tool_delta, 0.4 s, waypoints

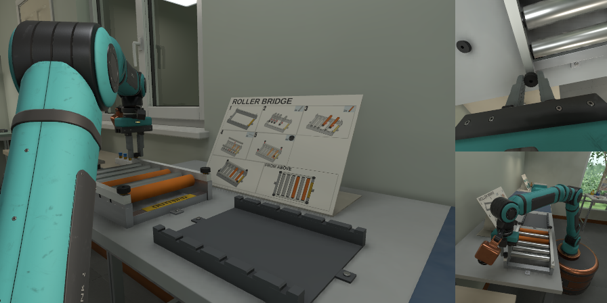R -309 166 971, 0 100 0, -68 0 -73, 24. Camera 248, 0 16 99, 100 1 0

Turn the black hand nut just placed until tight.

R501501500500500614476
